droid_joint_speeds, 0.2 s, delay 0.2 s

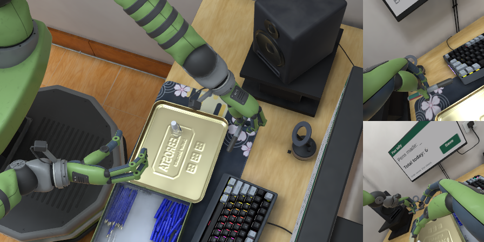R joints 44 47 55 143 -9 -54 15, 560 -28 221, 36 87 -33, 93 -33 14, 71, tips 15 -2 145, 23 84 144, 6 84 144. L joints -18 47 -18 90 -36 11 35, 767 156 101, 0 -2 -100, -100 4 0, 9, tips 14 -30 146, 23 -53 144, 6 -55 144. Torso joints 413. Camera 939 -326 1309, -24 33 -91, 92 38 -11

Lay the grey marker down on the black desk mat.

[0.01, -0.01, 0.01, 0.01, 0.00, 0.01, 0.01, 0.40, 0.000, 0.000, 0.000, 0.000, 0.000, 0.000, 0.000, 0.000, 0.000, 0.00, 0.13, -0.07, -0.01, 0.01, -0.12, 0.04, 1.00, 0.000, 0.000, 0.000, 0.000, 0.000, 0.000, 0.000, 0.000, 0.000, 0.000]
